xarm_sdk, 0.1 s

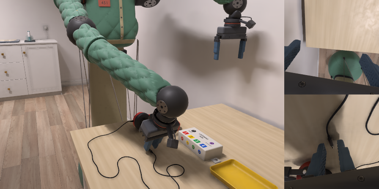R 924 -28 27, -46 -11 -88, 23 -97 0, 22. L 727 385 274, 0 0 -100, 0 -100 0, 110. Camera 1560 -259 422, -91 28 -31, 30 95 0
right.set_servo_cartesian([923.7, -28.4, 27.2, 179.8, 28.2, 13.3])
right.set_gripper_position(170)
left.set_servo_cartesian([727.2, 385.4, 274.1, -179.9, 0.2, 0.0])
left.set_gripper_position(850)

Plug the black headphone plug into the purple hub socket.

right.set_servo_cartesian([921.5, -28.5, 16.9, 180.0, 27.6, 13.4])
left.set_servo_cartesian([727.3, 384.9, 274.2, -179.9, 0.1, 0.0])
